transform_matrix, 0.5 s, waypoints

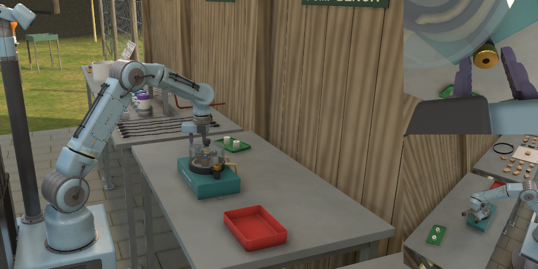R 576 210 115, 0 0 -100, -92 39 0, 36. Base. Camera 91 -1230 671, 30 90 -32, 95 -32 -1
matrix: -0.395 -0.919 0.002 0.576 -0.919 0.395 0.002 0.210 -0.003 -0.001 -1.000 0.115; gripper: 0.036
base: 0.000 0.000 0.000

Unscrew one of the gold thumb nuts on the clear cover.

matrix: -0.788 -0.616 0.002 0.569 -0.616 0.788 0.001 0.205 -0.002 -0.001 -1.000 0.115; gripper: 0.021
